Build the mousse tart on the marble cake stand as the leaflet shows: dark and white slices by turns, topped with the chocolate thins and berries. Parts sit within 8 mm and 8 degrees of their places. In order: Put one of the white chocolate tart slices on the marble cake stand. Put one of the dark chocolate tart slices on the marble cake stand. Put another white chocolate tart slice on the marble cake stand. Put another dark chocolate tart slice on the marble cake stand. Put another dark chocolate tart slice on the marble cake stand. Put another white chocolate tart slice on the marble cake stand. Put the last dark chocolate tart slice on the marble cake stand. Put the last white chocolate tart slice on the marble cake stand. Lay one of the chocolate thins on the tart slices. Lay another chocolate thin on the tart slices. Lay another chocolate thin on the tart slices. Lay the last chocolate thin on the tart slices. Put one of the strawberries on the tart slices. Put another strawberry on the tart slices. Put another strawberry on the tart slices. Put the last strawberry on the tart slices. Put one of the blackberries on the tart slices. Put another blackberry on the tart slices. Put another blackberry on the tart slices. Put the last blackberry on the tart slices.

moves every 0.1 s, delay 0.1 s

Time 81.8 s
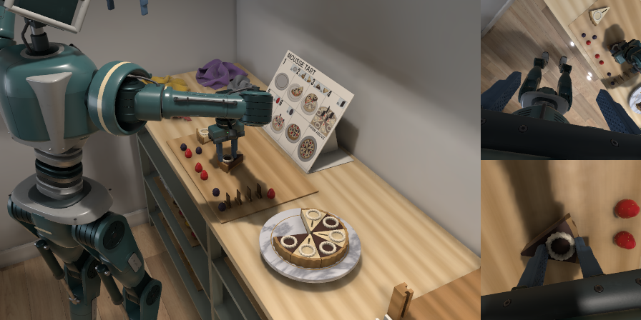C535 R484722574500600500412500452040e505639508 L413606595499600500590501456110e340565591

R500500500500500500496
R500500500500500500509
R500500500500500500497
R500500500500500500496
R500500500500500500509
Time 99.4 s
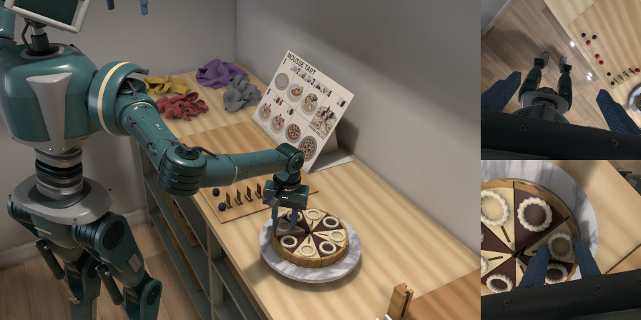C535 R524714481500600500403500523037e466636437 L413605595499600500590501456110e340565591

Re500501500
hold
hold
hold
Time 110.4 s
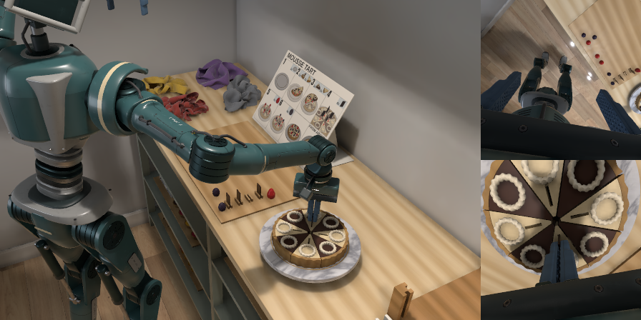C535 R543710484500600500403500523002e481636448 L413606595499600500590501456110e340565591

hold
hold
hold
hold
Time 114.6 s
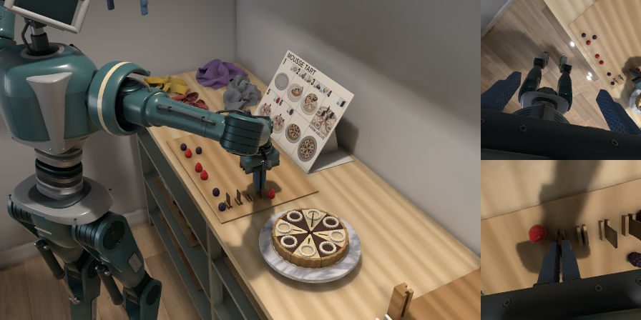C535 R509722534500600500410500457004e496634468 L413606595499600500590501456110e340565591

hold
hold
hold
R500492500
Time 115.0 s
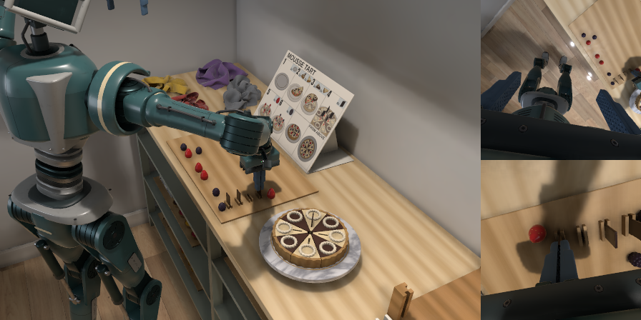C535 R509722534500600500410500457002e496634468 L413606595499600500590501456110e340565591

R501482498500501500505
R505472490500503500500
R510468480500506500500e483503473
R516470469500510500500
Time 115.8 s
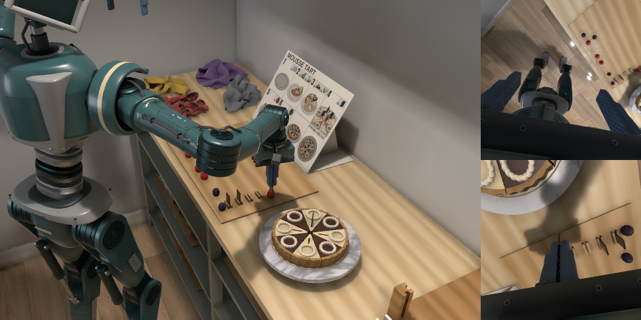C535 R518705514500600500403500477002e484635451 L413606595499600500590501456110e340565592

R523491452499514500500
R524492452500515500500
R524494451500515500500
R524496452500515500500e488503491
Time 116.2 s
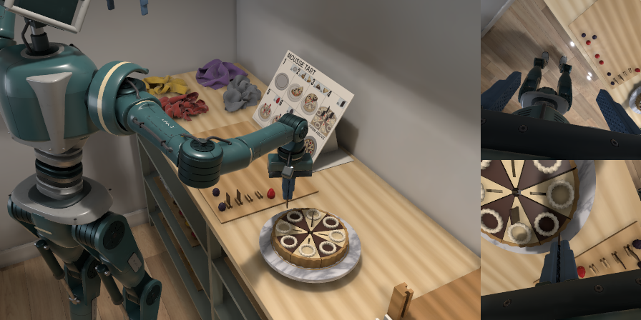C535 R528701494500600500400500497002e475635443 L413606595499600500590501456110e339565592

R524497453499514499500
R522500458499513499500
R518504463499512500500
R512509475500508500500
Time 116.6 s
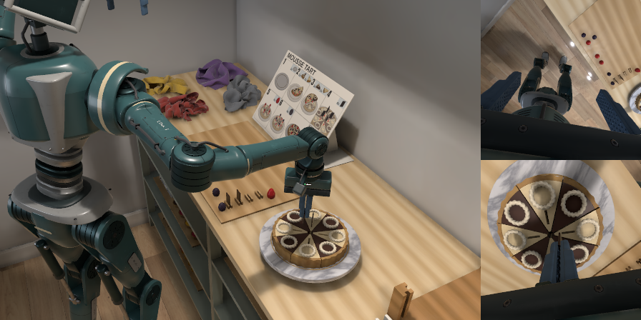C535 R537701475500600500402500517002e471636441 L413606595499600500590501456110e339565592

R507512487500504499500
R503508495
hold
hold
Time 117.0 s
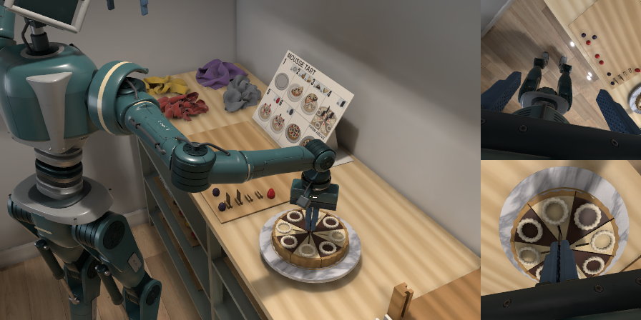C535 R540704470500600500403500523002e472636441 L413606595499600500590501456110e339565592

hold
R500503498e500504500
R500505496
R500506496
R499505498
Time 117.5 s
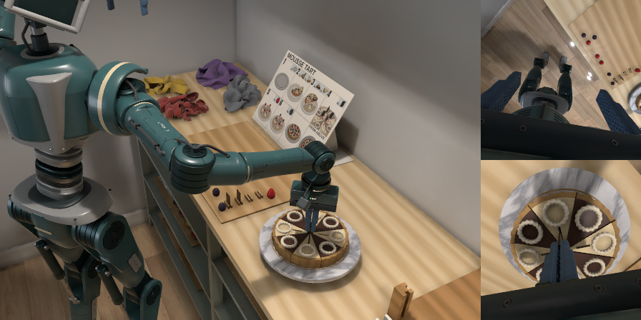C535 R540705469500600500403500523002e471637440 L413606595499600500590501456110e340565591

R499505499
R499505498
R499505499
R498504499
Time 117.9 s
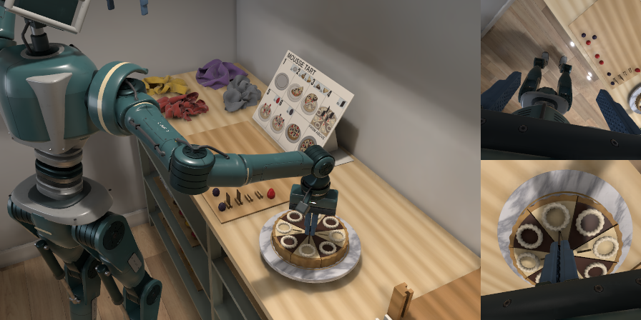C535 R539707468500600500403500523002e471637440 L413606595499600500590501456110e340565591

hold
hold
hold
R500503500
R501506500
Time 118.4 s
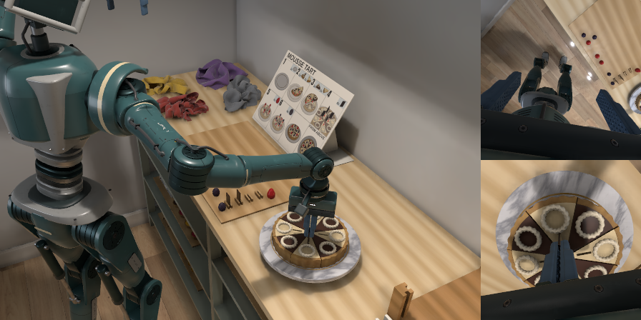C535 R539708468500600500403500523002e471637440 L413606595499600500590501456110e340565591

R501506501
R501504501
R500502500
hold
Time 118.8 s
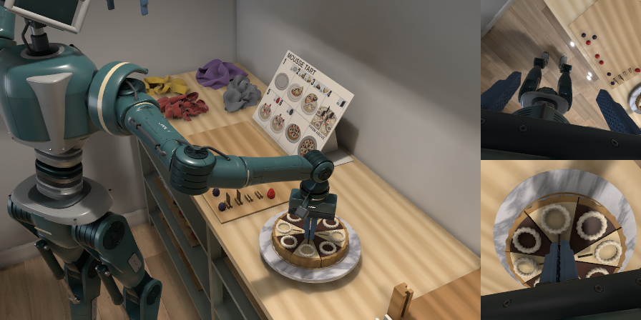C535 R539711468500600500403500523002e471638441 L413606595499600500590501456110e340565591

hold
R500500500500500500514
hold
hold
hold
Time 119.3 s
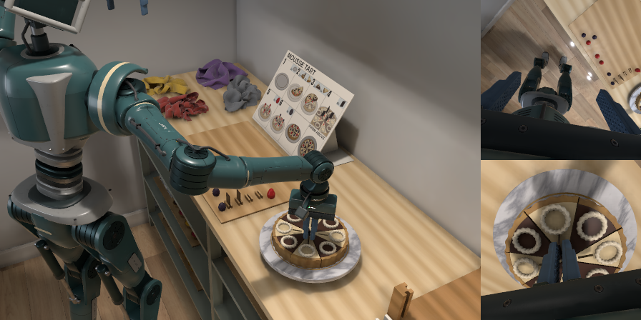C535 R539711468500600500403500523015e471638441 L413606595499600500590501456110e340565591

hold
hold
hold
hold
R499492501
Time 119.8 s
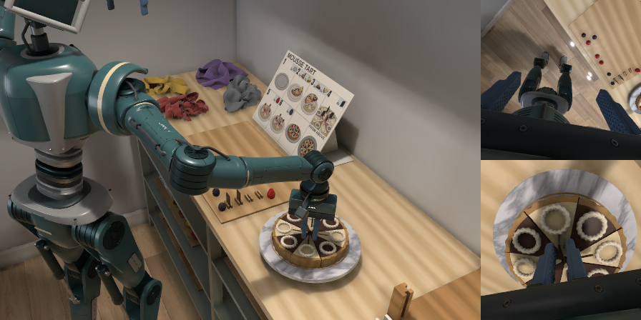C535 R539711468500600500403500523016e471638441 L413606595499600500590501456110e340565591

R497484503500499500500
R490481512500496500500e495497496
R483483522500493500500e494500496
R475488532500489500500e494499496
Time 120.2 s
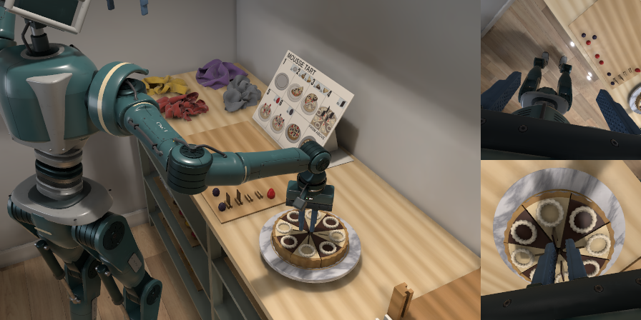C535 R536705471500600500402500519016e470636440 L413606595499600500590501456110e340565591

R469494538500487501503e497497498
R466500541499486501500e499498499
R466501542500486500500e502498501
R465503543500486501500e506500504
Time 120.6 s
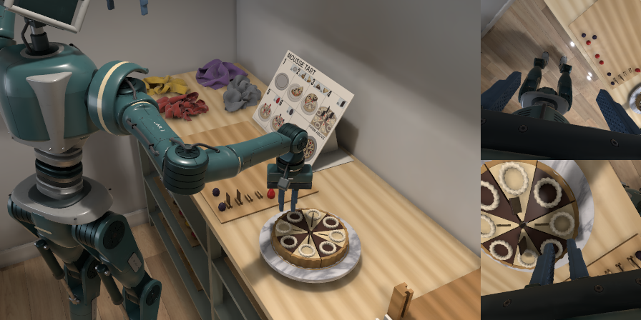C535 R524702487501600499400501501019e468636438 L413606595499600500590501456110e340565592

R466505542500486501500e510501507
R466506543501486501500e514499510
R466508542500486500500e517499512
R467509542500486500500e521500516
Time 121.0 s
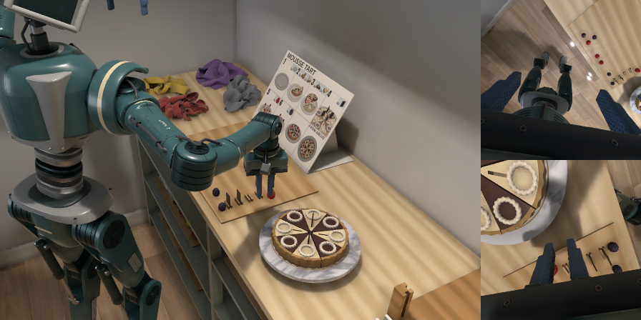C535 R510704505500600500402500480019e472635441 L413606595499600500590501456110e339564592

R467511541500487501500
R469515538500488501500
R473518534501489500500
R482519522501492500500
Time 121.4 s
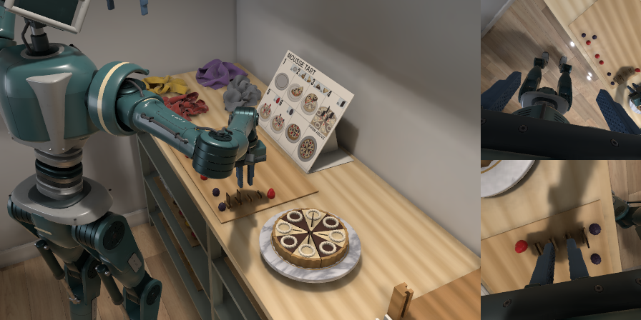C535 R497709522500600499407500462019e483635450 L413605595499600500590501456110e340565591

R491518511
R497511503
R500504501
hold
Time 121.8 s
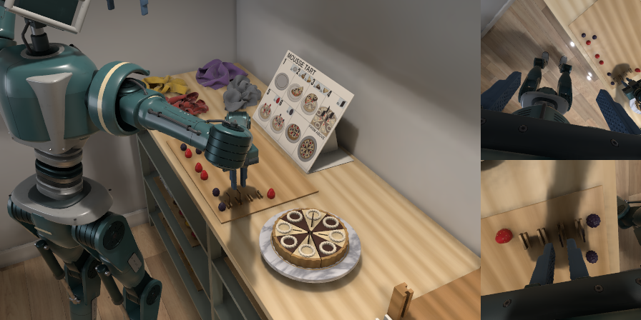C535 R493715526500600500409500458019e489634457 L413606595499600500590501456110e340565591

R500500500
R500501500500499500500
R500505499
R500511499500499500500
R501514499500499500500
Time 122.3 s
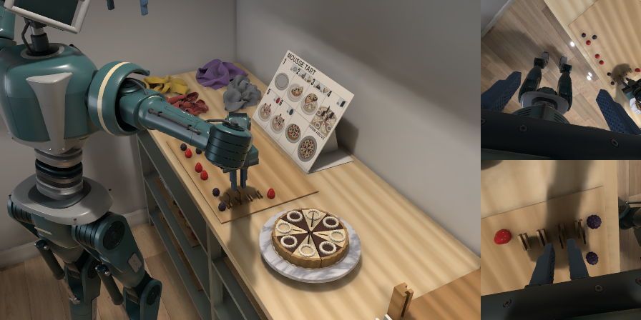C535 R493717526500600500410500457019e489634457 L413606595499600500590501456110e340565591

R501514500
R500512500
R500508500
hold
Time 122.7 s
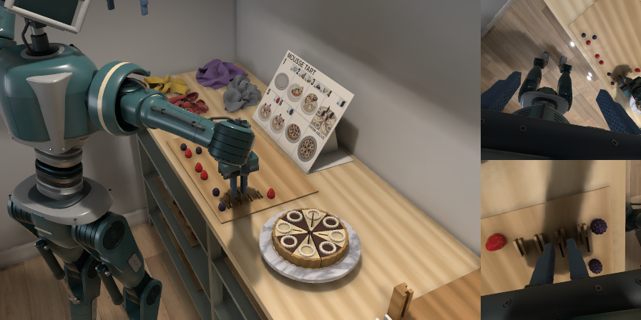C535 R493722526500600500410500456019e491634459 L413606595499600500590501456110e340565591

hold
hold
R500500500500500500495
hold
R500500500500500500496
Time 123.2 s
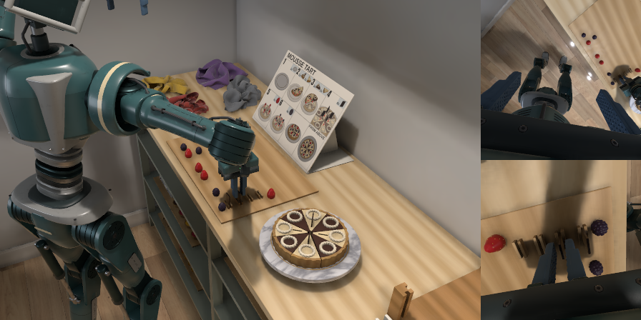C535 R493723526500600500410500456014e491634459 L413606595499600500590501456110e340565591

hold
R500500500500500500497
hold
R500500500500500500497
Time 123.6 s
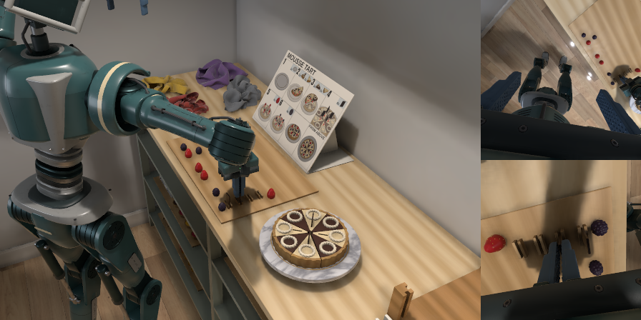C535 R493723526500600500410500456005e491634459 L413606595499600500590501456110e340565591

hold
hold
hold
hold
R500500500500500500505
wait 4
R501491500e496502495
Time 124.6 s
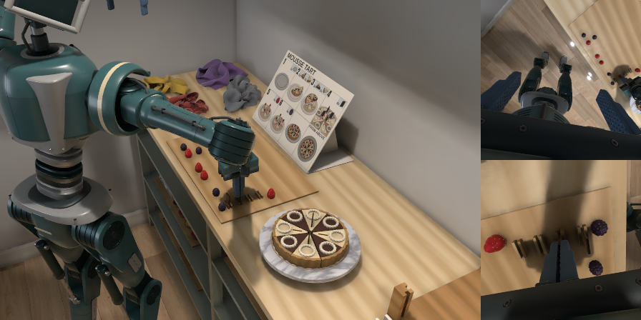C535 R493723526500600500410500456002e491634459 L413606595499600500590501456110e340565591

R503481498500499500500e491504487
R511473490500495500500
R520471481500490500500
R530473473500486500500
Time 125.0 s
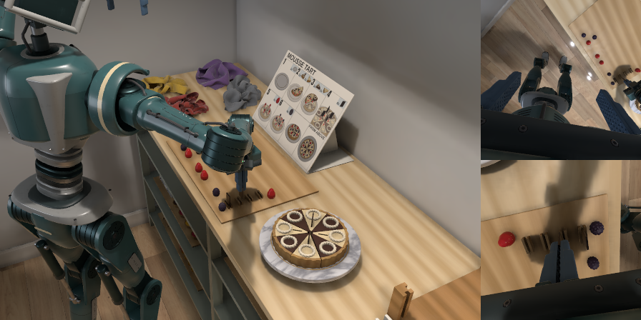C535 R496714524500600500412500452002e487635455 L413606595499600500590501456110e340565591

R536478467500484501500
R538484465500483501500e481500482
R540486464500482500500e484503486
R540488464499481500500e489500490
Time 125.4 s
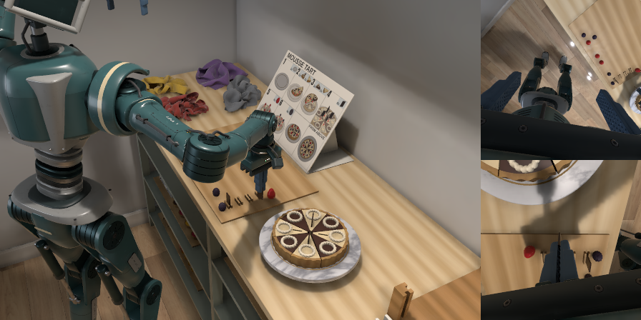C535 R511706510500600501426500433002e478634445 L413606595499600500590501456110e340565591

R540490463499481500500e494498495
R541492463500481500500e496500497
R540493464500481500500
R541495463500480500500
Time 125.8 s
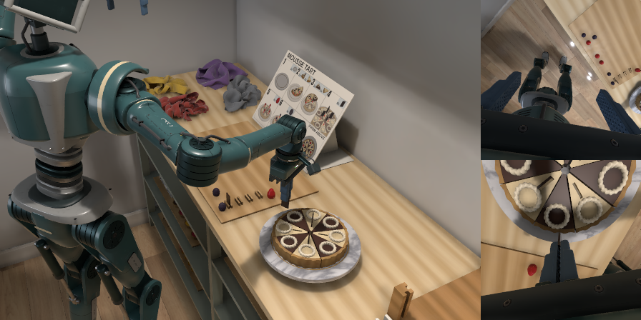C535 R528702494499600500446500416002e475634443 L413605595499600500590501456110e339565592

R540497464500481499500e508499506
R538499467500482499500e508503507
R532502472499485499500e510504509
R522507481499490499500
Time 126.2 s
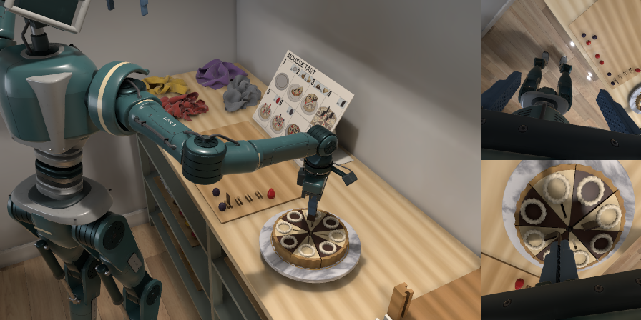C535 R543701479500600500470500405002e477634445 L413606595499600500590501456110e339565592

R511511490499494499500
R504509497500497500500
hold
hold
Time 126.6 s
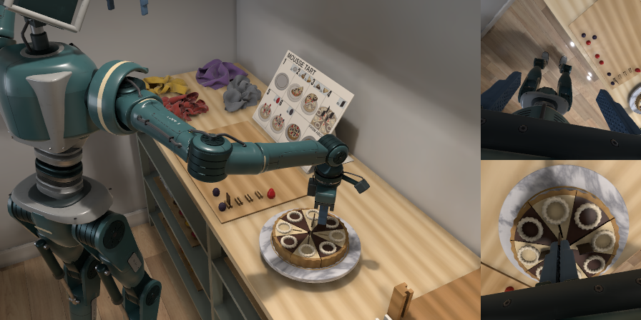C535 R548704475500600500477500403002e480635447 L413606595499600500590501456110e339564592

hold
R502502499
R504505499
R504506499
R502506500
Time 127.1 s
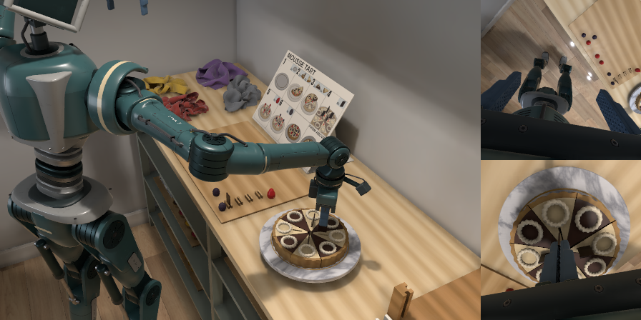C535 R549706475500600500477500403002e480635448 L413606595499600500590501456110e339564592

R501505499
R502504499
R502504498
R500504498
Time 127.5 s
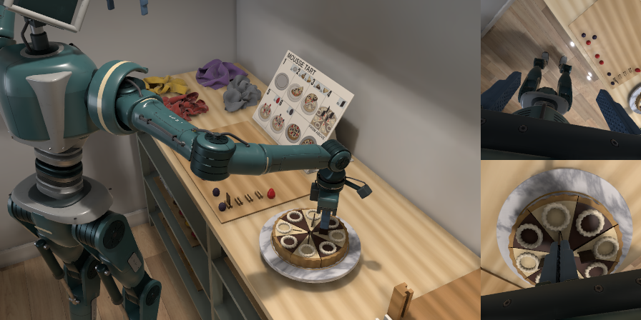C535 R550708474500600500477500403002e481635449 L413606595499600500590501456110e339564592

R499503499
hold
hold
hold
R500503500
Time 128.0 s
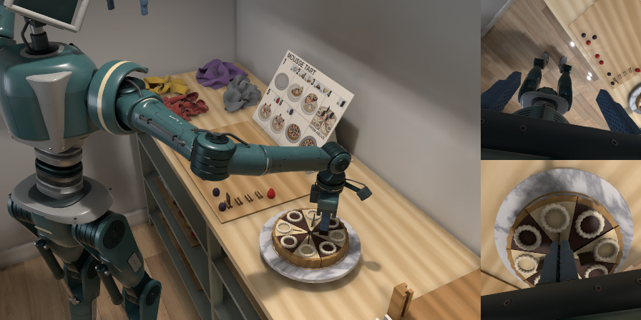C535 R549709474500600500477500403002e481635449 L413606595499600500590501456110e339564592

R500505501
R500505501
R500504500
R500503500
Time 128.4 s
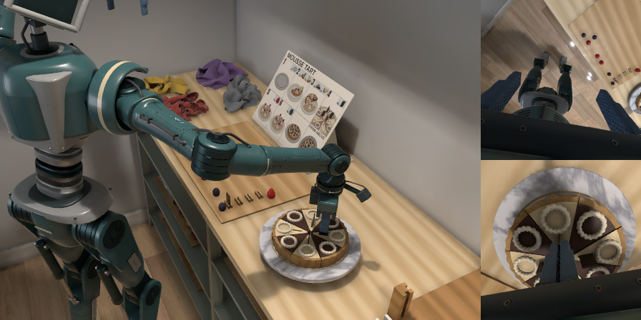C535 R549710474500600500477500403002e482635449 L413606595499600500590501456110e339564592

hold
hold
hold
R500500500500500500514
hold
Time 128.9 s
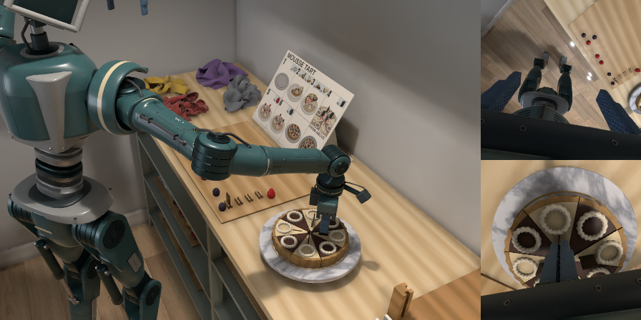C535 R549711474500600500477500403002e482635449 L413606595499600500590501456110e339564592

hold
hold
hold
hold
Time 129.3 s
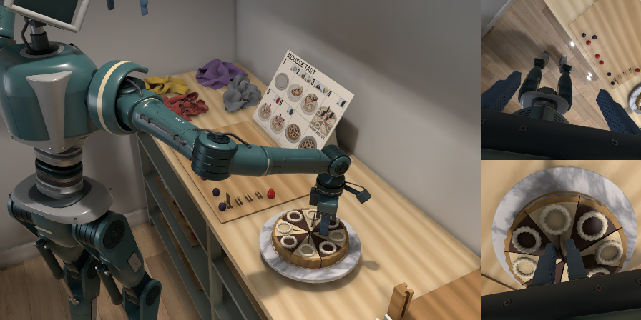C535 R549711474500600500477500403016e482635449 L413606595499600500590501456110e339564592

R499491501500501500500
R496482503500502500500
R485480510500506500500e490500490
R474482519500510500500
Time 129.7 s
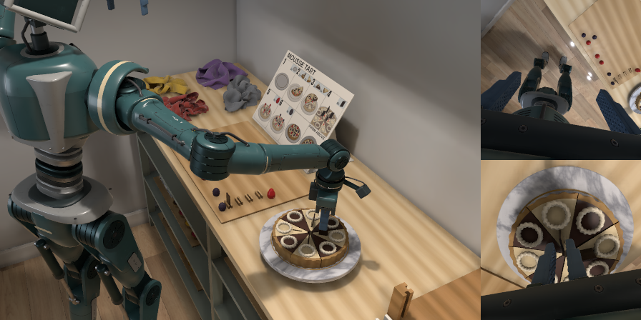C535 R548706475500600500475500403016e481635448 L413606595499600500590501456110e339564592

R464488527500514500500
R457494531499517500503e485496487
R454499533500519500500e486501489
R454501533500519500500e490500492
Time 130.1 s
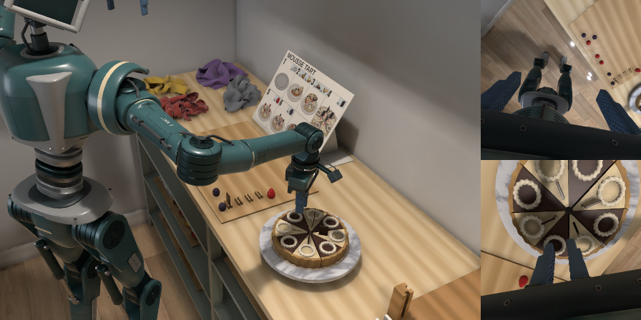C535 R533702487501600499455500411019e475634443 L413606595499600500590501456110e340565592

R453503534500518500500e495498496
R454505534500518501500e498500498
R454506534501519501500e502502502
R453508534500519500500e506502504
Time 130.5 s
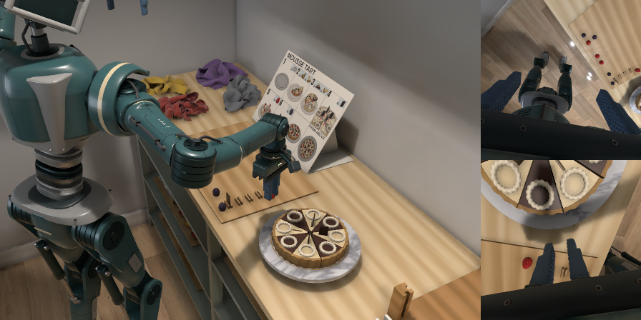C535 R513703502500600500433500426019e472634441 L413605595499600500590501456110e340565591

R454510533500518500500e512501510
R455512533500518500500e516501512
R458515531501517500500e520501519
R462518528501516500500e523501523
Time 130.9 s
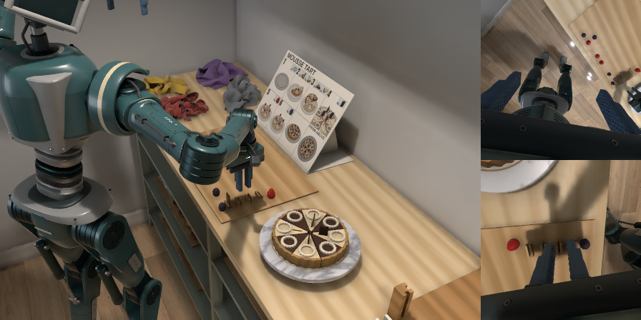C535 R495707516501600499416500446019e476634444 L413606595499600500590501456110e340565591

R474520519500511500500e520501520
R486519510500506501500
R495512504
hold
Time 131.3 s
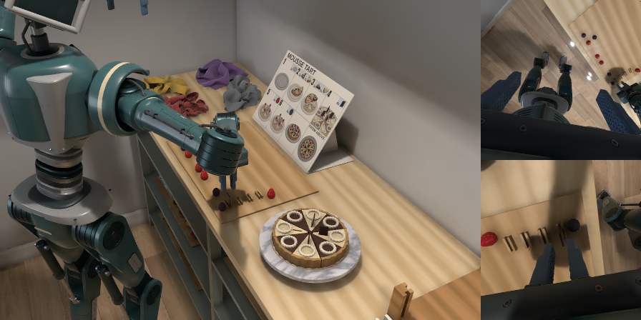C535 R485715523500600499409500458019e485635452 L413606595499600500590501456110e340565591

hold
hold
R501505499500499500500
R501511498
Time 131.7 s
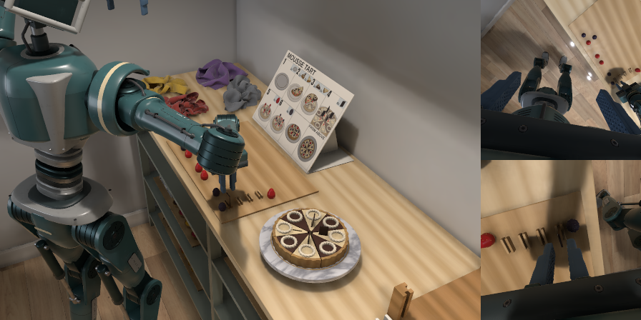C535 R485715523500600500409500458019e485634452 L413606595499600500590501456110e340565591

R501515498500499499500
R501515500
R500511500
R500507500
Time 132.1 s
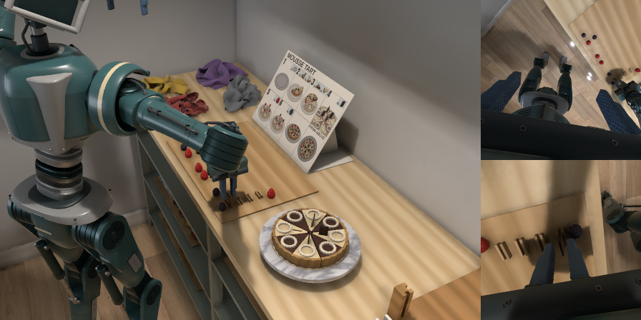C535 R485721522500600500410500456019e487634454 L413606595499600500590501456110e340565591

hold
hold
R500500500
R500500500500500500495
hold
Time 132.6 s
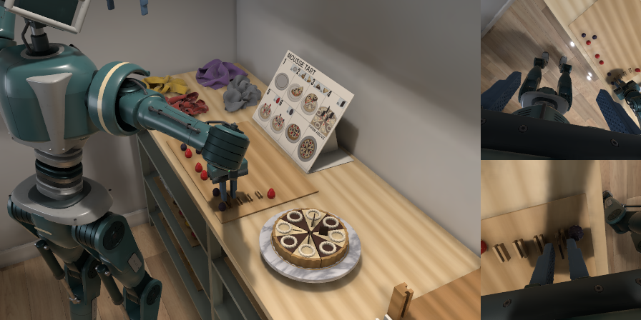C535 R486722522500600500410500457019e488634455 L413606595499600500590501456110e340565591

hold
R500500500500500501496
hold
R500500500500500500497
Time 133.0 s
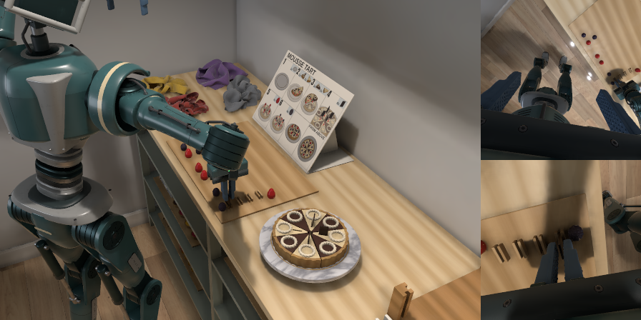C535 R485722522500600500410500456010e488634455 L413606595499600500590501456110e340565591

hold
R500500500500500500497
hold
hold
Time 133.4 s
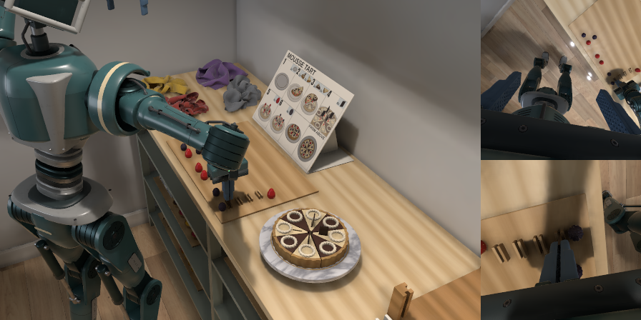C535 R485722522500600500410500456002e488634455 L413606595499600500590501456110e340565591

hold
R500492500
R502483498500498500505
R510474491500494500500
R518471483500490500500e476500474
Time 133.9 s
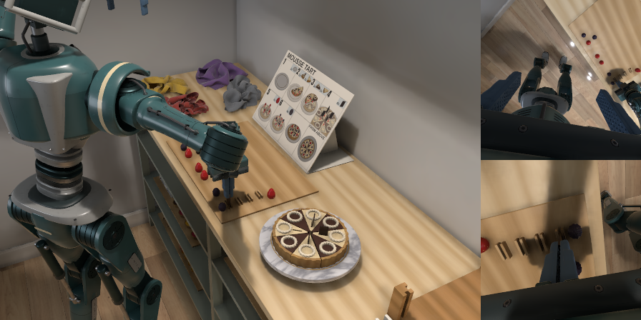C535 R486719522500600500410500456002e486634453 L413606595499600500590501456110e340565591

R526473475500486500500e472501473
R531479471500483500500e474499477
R533484469500482501500e478497482
R533487469500482501500e482496486
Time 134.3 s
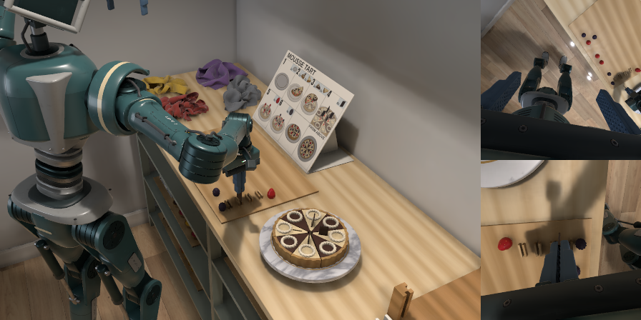C535 R497707511500600500423500437002e473633441 L413606595499600500590501456110e340565592

R533489469499482500500e486496489
R533491469499482500500e489499492
R533492469500481500500
R533493470500481500500
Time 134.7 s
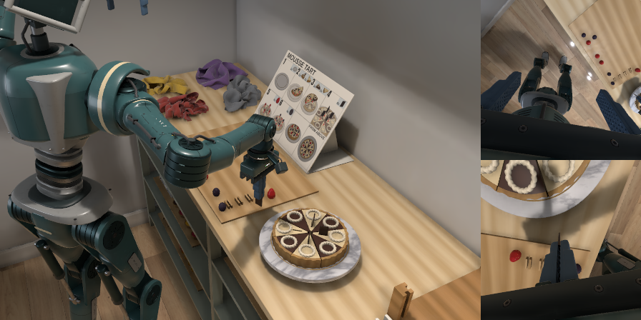C535 R511703498500600500441500419002e468632438 L413606595499600500590501456110e340565592

R533495469500481500500
R533496470500482500500e501500500
R530498472500484500500e502502502
R525501477499486499500e504503503
